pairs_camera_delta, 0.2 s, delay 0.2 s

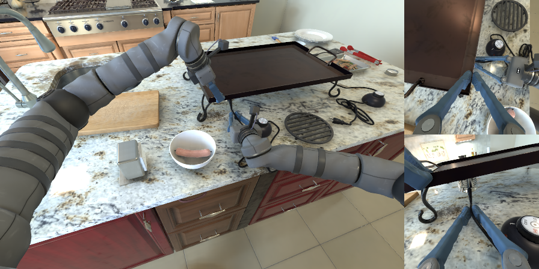R 130 -74 735, -13 -51 85, 99 -10 9, 4. L 62 -136 659, 45 45 77, 30 73 -61, 2. Camera 513, 0 -69 -72

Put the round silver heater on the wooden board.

R: position x=+1 y=-10 z=+4 rotation rx=+1.0 ry=-0.1 rz=-0.2 grip=+40 | L: position x=-5 y=-9 z=+6 rotation rx=+1.4 ry=-0.6 rz=-0.4 grip=-2
